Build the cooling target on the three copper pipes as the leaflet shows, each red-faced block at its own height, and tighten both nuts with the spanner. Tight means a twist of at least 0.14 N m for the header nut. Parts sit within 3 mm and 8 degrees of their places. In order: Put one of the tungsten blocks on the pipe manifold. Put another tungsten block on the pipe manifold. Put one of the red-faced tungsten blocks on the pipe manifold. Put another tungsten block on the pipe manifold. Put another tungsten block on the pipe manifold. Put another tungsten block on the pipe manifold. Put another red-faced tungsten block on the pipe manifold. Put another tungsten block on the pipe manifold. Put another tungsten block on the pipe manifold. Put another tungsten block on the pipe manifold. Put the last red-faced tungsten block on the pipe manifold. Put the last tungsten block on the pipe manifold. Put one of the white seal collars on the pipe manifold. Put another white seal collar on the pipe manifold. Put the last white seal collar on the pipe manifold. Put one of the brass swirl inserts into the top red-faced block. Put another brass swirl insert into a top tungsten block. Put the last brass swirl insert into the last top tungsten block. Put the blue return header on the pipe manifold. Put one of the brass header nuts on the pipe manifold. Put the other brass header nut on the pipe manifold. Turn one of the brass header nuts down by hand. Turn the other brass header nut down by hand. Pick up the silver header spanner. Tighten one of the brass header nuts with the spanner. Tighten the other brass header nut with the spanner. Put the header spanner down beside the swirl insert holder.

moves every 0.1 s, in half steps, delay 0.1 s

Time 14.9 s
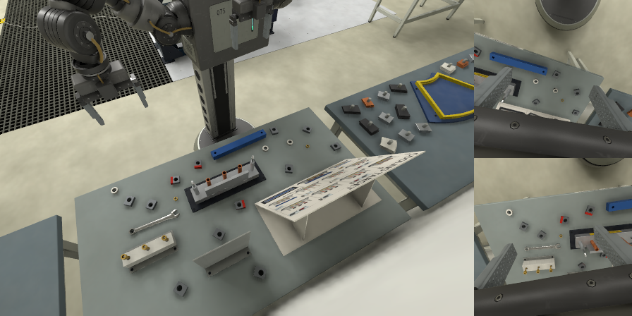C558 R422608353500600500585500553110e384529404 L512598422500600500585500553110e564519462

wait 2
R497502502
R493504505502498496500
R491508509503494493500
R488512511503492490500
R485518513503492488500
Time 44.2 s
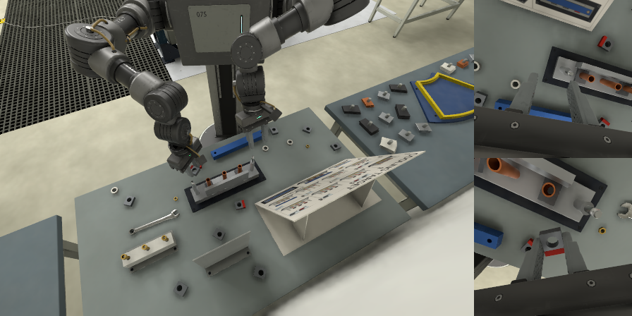C558 R466662338509599494442500419028e412577377 L523647358515596476415500447042e563550391

R591462494493572493500e570478502 L614500588514472510500e626490538
R593470493494562495500e585478506 L613502586515470511500e629500546
R581488494495548496500e580494505 L616506590517468513500e634510557
R555516498496530498500 L614512591515468511500
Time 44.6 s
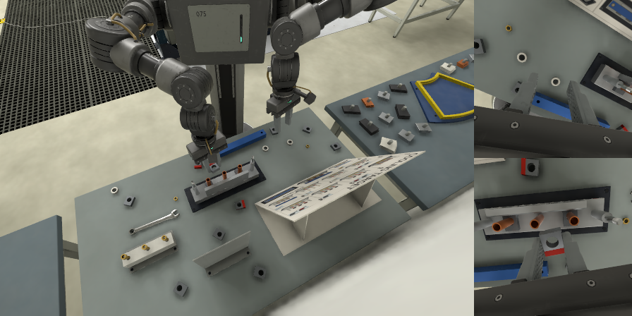C558 R484656337508599486412500452028e427574378 L546647376511599488428499431042e590549400

R526526499497512500500 L609522587514470512500
R507516500 L604532583511472512500
L599550577510476510500
L589572569509480509500
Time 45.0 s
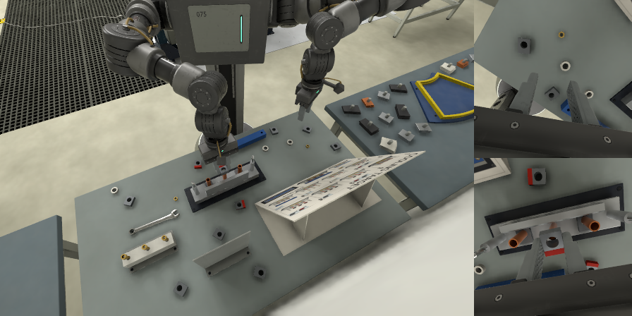C558 R487660336507598484410500457028e431577377 L565652391505600496441499419042e611556412

L567582553507484507500
R499500498 L538578529505490504500
L514556512
L502528503500498500500
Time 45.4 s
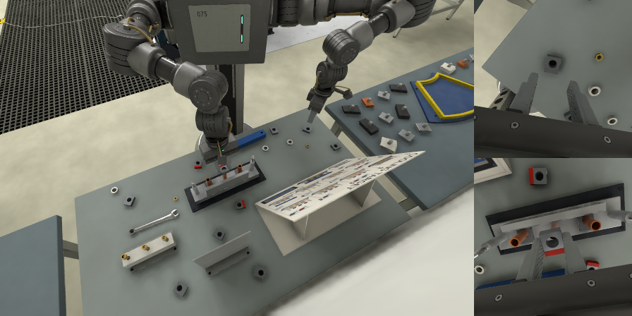C558 R487660336507598484410500457028e431577377 L577668400500600501449501414042e627573422

L498506501
hold
hold
hold
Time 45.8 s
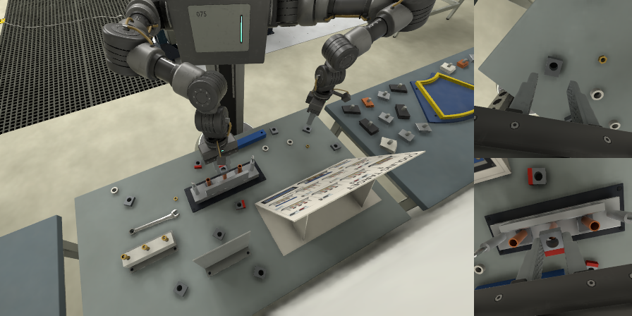C558 R487660336507598484410500457028e431577377 L577669400500600500449500414042e627574422

hold
hold
L497500500
hold
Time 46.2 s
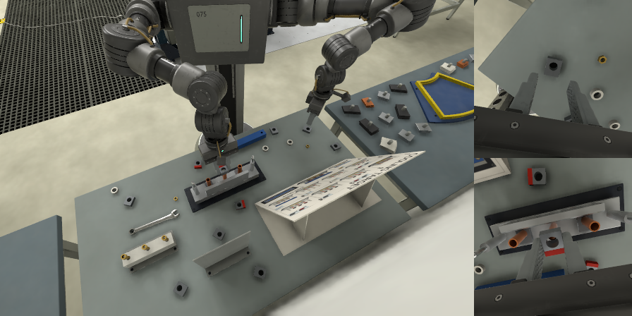C558 R487660336507598484410500457028e431577377 L577669400500600500449500414042e627574422

hold
hold
R500500500
R500506500
R500510503
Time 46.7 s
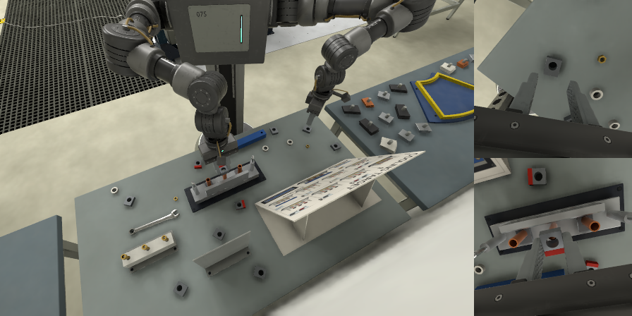C558 R487660336507598484410500457028e431577377 L577669400500600500449500414042e627574421

R500510500500502500500
R501506494
R503502493
R501502494507500503500
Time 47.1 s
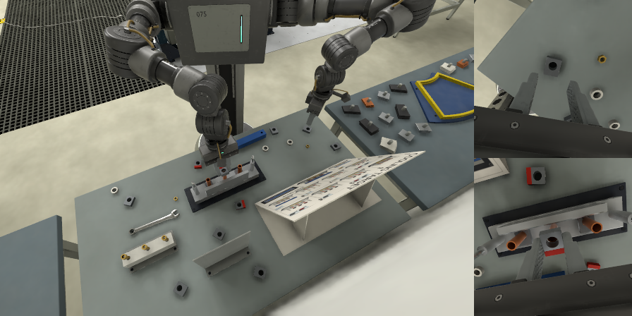C558 R487662336507599484409500458028e432579377 L577669400500600500449500414042e627574421

R502506499515500507500
R500508500519500509500e557498511
R501508502517500510500e559496514
R500504503512500506500
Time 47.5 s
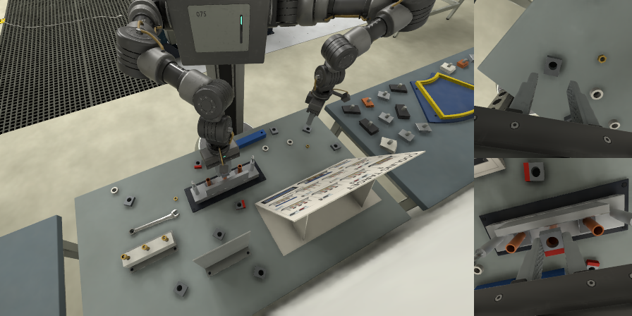C558 R487664336504600493409500457028e439579378 L577669400500600500449500414042e627574421

R501504502508500504500
R498508501 L498498501
R500510500
R500510500
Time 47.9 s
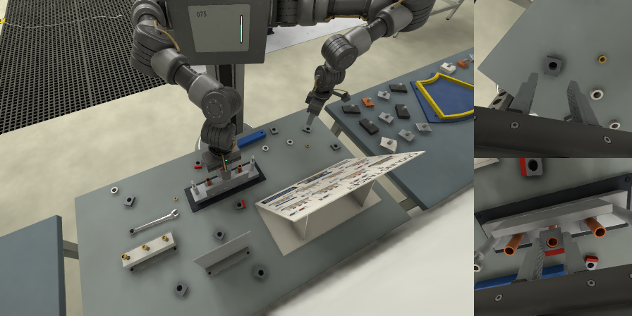C558 R487665336500600500409500457028e446580380 L577669400500600500449500414042e627574421

R500510500
R498510501
R498510501
R500512500
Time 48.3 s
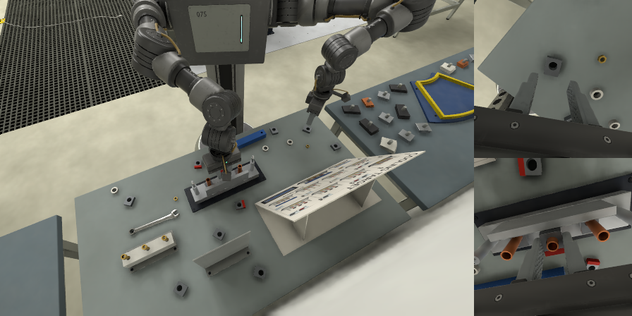C558 R487667336500600500410500457028e446582380 L577669400500600500449500414042e627574422

R500512500
R501512502
R500510500
R500510500
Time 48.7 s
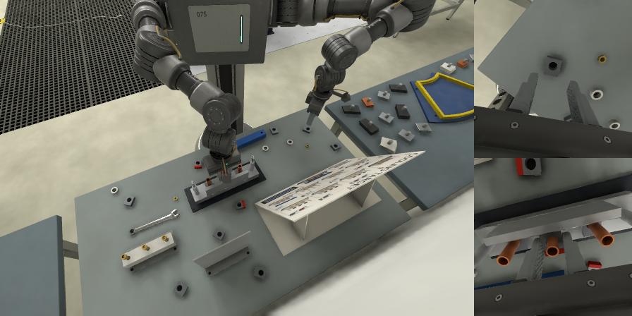C558 R488670336500600500410500457028e446584379 L577669400500600500449500414042e627574422

R500510500
R498510501
R498510501
R498510501
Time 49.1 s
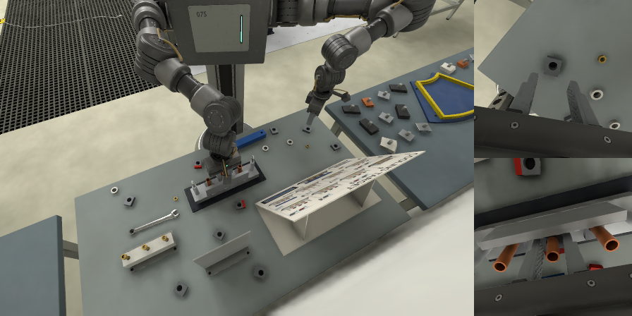C558 R488672336500600500410500457028e447585379 L577669400500600500449500414042e627574422

R500512500
R500512500
R501510502
R501510502
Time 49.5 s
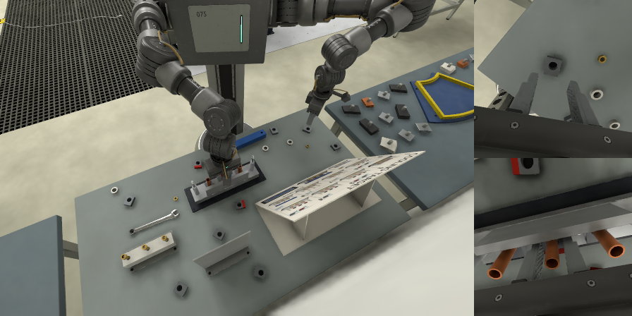C558 R487675336500600500410500457028e447587379 L577669400500600500449500414042e627574422

R500510500
R500510500
R500506500
hold
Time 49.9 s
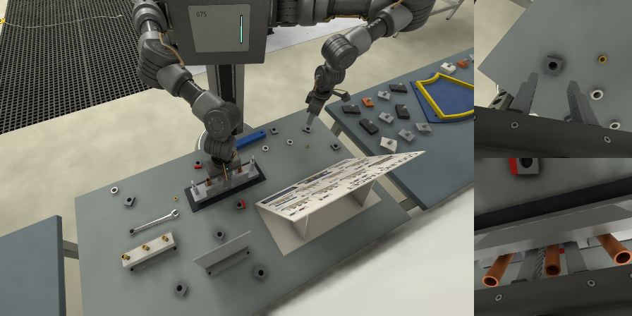C558 R488677336500600500410500457028e447589379 L577669400500600500449500414042e627574422

hold
L500520500
L500544500
L501562502500502500500e505552487
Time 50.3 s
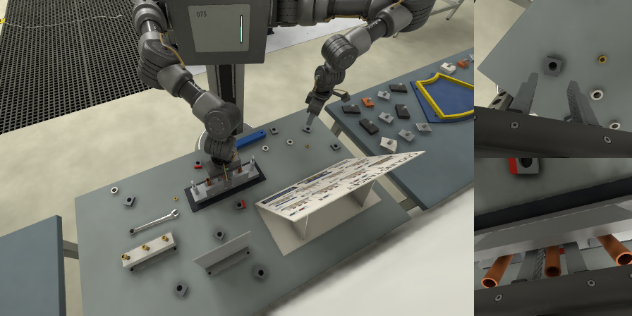C558 R488678336500600500410500457028e447589379 L577670400500600500449500414042e627574421

L503564500e503556488
L503554500e500548490
L500542500e500538493
L498522501e502524499
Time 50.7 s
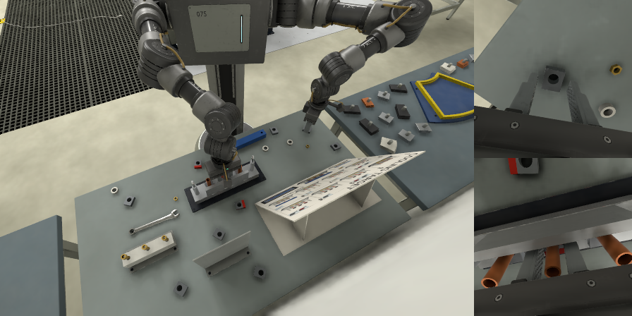C558 R488678336500600500409500457028e447589379 L577684400500600501449501414042e627586418

Le501514502
hold
hold
hold
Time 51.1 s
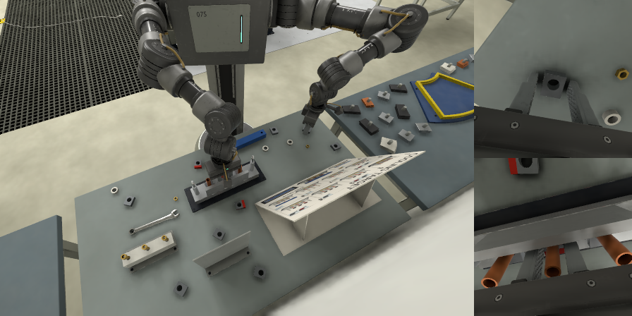C558 R488678336500600500410500457028e447589379 L577686400500600500449500414042e627588418

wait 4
R498502501500500500515 L501500502500500500460
L501500502500500500460
L500500500500500500460
R500500500 L500500500500500500460
hold
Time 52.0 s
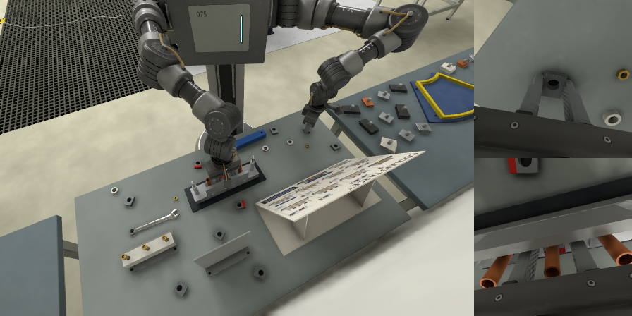C558 R487678336500600500410500457043e447589379 L577686400500600500449500414028e627588418

hold
R500484500 L498484501
R500456500 L497460500
R498426501500502500500 L493426497499504498500
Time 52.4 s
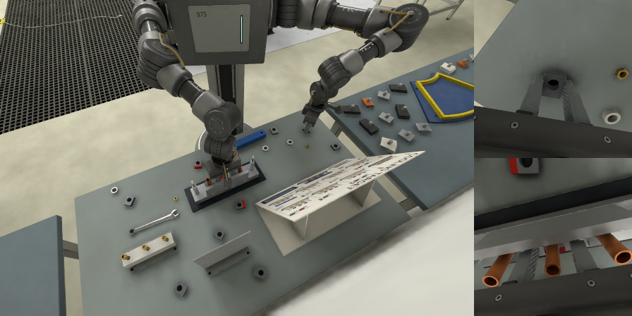C558 R488676336500600500410500457043e447588379 L577684400500600500449500414027e627587419

R495402503500504500500 L485396496499508498500e494426509
R473406504500520500500e467426506 L469382490498512497500
R439432507500544500500e430434498 L447384481498514497500
R410466508502566499500e401456492 L422404470498518494500e424398451
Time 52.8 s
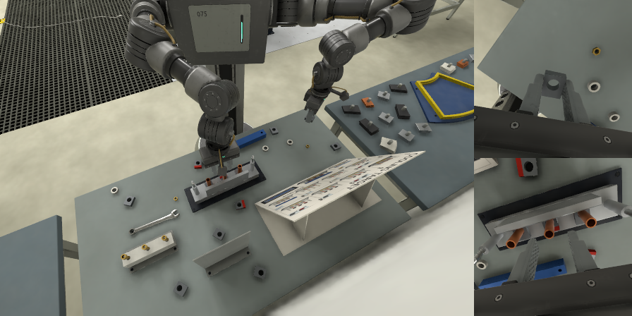C558 R484658336500600499406499467043e444576380 L573663399501600499444500417027e626575420

R403490508502582499500e397472493 L398432460498522494500e394408431
R405500509502592499500e403488495 L382458452495524493500e377432418
R417504510500596500500e417492500 L378482450495524496500e372462417
R427506508500596500500e427500501 L382496444495526496500e372480424
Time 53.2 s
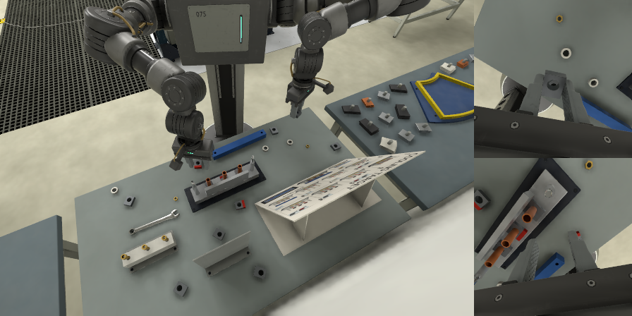C558 R463656338501600500405501532043e419569379 L549651389506600495430501428027e600555403

R431506503500598500500e437496505 L386500434495526496500e375490435
R431506500502598499500e442502505 L389500424492526496500
R432506497502598499500e446506504 L394498416492526496500
R433506496502598499500e450504506 L399498407493524497500
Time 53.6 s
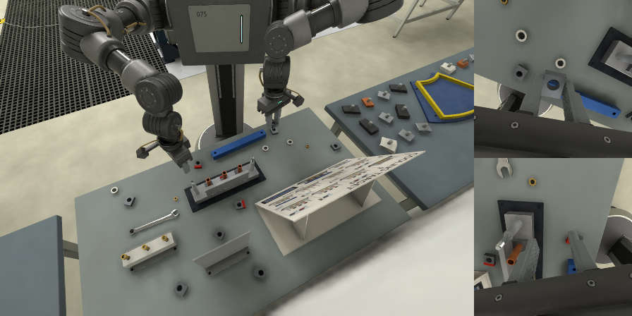C558 R449657338501600500448501585043e407569380 L527651374508599490418501442027e575554391

R437506494501598502500e456506507 L409498400493522497500
R439504490501598502500e460508506 L417500394493518497500
R438504485500598500500e465506506 L422500394494516499500
R436506482500598500500e465508506 L429506403496512501500
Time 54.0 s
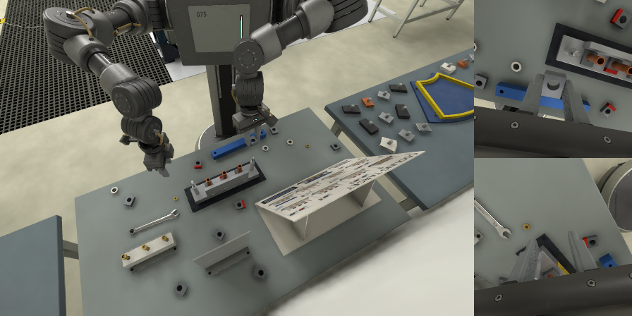C558 R438658337500600500506500600043e400570381 L511651357508599487412501453027e559556387

R436506479500598500500e469512505 L445512423496508501500
R438506475500598500500e476510505 L467528450e455540485
R439506473500598500500e482510503 L488544477
R436506469500598500500 L501544492497500500500
